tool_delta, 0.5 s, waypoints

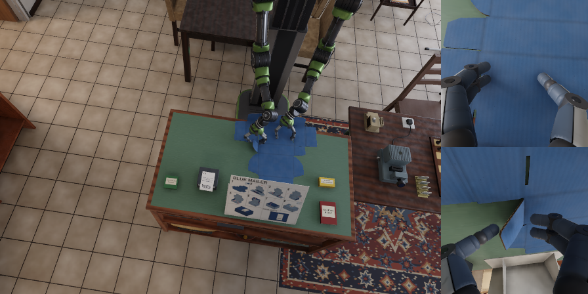R 313 1756 861, 6 94 -35, 100 -8 -5, 44, tips 0 -31 130, 12 30 131, -12 30 131. L 512 1774 914, 1 81 -58, -100 7 7, 76, tips 0 47 146, 12 -46 147, -12 -46 146. Base. Camera 1797, 5 90 43, 100 -5 0

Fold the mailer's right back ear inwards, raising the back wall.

R495538496499493499501t500500500i500500500m500500500 L488500512499498501497t500501500i500500500m500507502 B500500500
